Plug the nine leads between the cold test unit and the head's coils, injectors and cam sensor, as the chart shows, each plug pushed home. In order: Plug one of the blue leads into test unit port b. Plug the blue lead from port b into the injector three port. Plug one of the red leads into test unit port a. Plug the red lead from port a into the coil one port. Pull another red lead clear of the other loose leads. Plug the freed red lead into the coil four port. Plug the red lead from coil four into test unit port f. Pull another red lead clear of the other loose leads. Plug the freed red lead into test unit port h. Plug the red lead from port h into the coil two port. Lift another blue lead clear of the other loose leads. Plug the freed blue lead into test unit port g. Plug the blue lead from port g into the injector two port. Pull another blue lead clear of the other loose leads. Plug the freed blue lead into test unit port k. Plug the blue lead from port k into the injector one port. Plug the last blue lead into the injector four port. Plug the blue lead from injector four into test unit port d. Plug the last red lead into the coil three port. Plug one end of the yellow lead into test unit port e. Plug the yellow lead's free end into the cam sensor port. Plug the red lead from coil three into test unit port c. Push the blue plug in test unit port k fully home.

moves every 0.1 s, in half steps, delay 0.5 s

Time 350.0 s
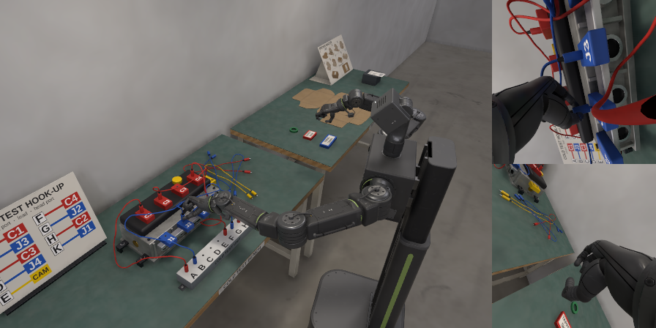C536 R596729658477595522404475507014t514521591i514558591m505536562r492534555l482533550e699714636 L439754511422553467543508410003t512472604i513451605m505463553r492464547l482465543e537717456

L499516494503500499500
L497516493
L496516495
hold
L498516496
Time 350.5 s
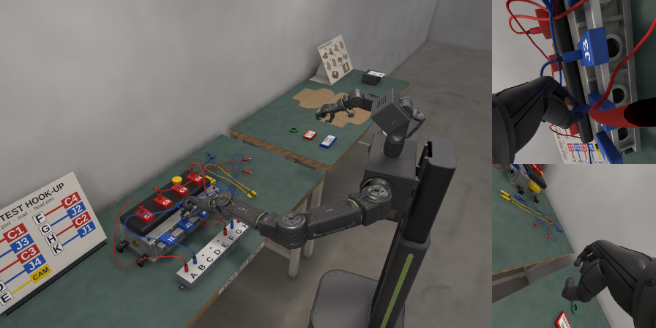C536 R596729658477595522404475507014t514521591i514558591m505536562r492534555l482533550e699714636 L439754511422553467543508410002t512472604i513452605m505463553r492464547l482465543e537717456

L500516496
hold
L500516493500498500500t511472487
L499518490
L497518489501500498500
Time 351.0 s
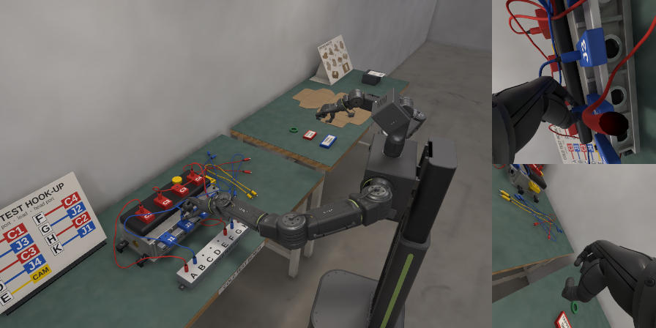C536 R596729658477595522404474507014t514521591i514558591m505536562r492534555l482533550e699714637 L439755511422553468543510410002t510471604i513451606m505463553r492464547l482465543e537718456

L496520491501500498500
hold
L498514496
hold
hold
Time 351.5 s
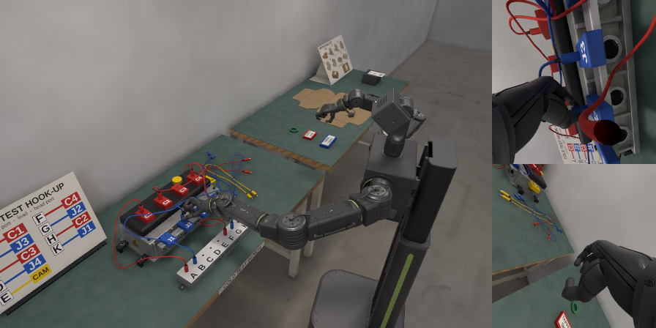C536 R596729658477595522404474507014t514521591i514558591m505536562r492534555l482533550e699714637 L439756511421553468543510411002t511471604i513451606m505463553r492464547l482465543e537719456

L498510496t506485495i503515494e498498503
L499506494t500499500i500501500e501496498
L500502496500500500500t500501500i500499500e498492499
L500498496t500501500i499499500e499494497
Lt501502500i500499500
L506490499t501502500i500498500
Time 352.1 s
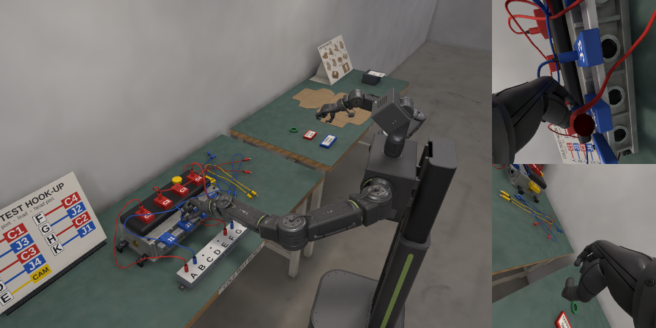C536 R596729658477595522404474507014t514521591i514558591m505536562r492534555l482533550e699714637 L439756511421553468543511410002t511471604i513451606m505463553r492464547l482465543e537719456

L517480503t501508500i500492499m500501504r500500502l500500501
L530470509t501506500r500501503l501502505
L539460513i500495499m500502504r500502506l500501503
L546454512503500499500m500500505
L560446509509498494500m500500505r500500503l501501502
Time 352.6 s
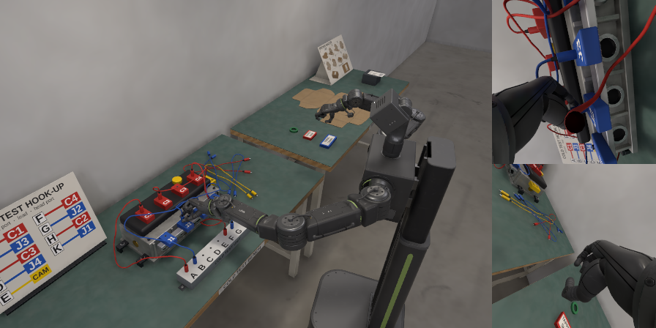C536 R596729658477595522404475507014t514521591i514558591m505536562r492534555l482533550e699715637 L439756511421553468543510410006t511474604i513448606m505463553r492464547l482465543e537718455

L575442497517496487500i500501500m500499504r500500503l501501503
L591440479524494480500r500500502
L603446456528492477500r500500502
L607454437529492476500l500500501
L609462424529492476500e575480403
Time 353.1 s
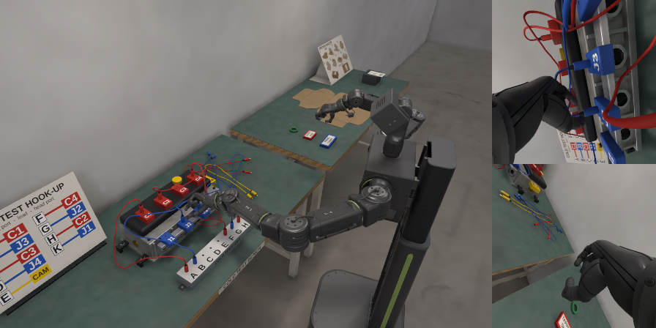C536 R596729658477595522404475507014t514521591i514558591m505536562r492534555l482533550e699715636 L445750513421553469543511411015t512480604i513441605m505464559r492466553l482466546e538715451

L606468417529492476500e586484407
L604472412526490476500e594488410
L604476409525490475500e601492417
L602478408525490475500
L600480407524490477500
